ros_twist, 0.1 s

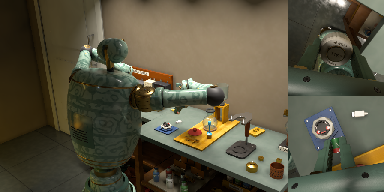R 439 -179 131, 15 47 -87, 96 -28 1, 14. L 392 168 126, 0 1 -100, 15 -99 -1, 52. Base. Camera -1014 -1181 929, 71 61 -37, 64 -77 -5

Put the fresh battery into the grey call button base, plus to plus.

right_twist: {linear: {x: -0.054, y: 0.096, z: -0.118}, angular: {x: 0.00, y: -0.02, z: 0.52}}
right_gripper: {position: 0.000}
left_twist: {linear: {x: 0.000, y: 0.000, z: 0.000}, angular: {x: 0.00, y: 0.00, z: 0.00}}
left_gripper: {position: 0.042}
cmd_vel: {linear: {x: 0.000, y: 0.000}, angular: {z: 0.00}}
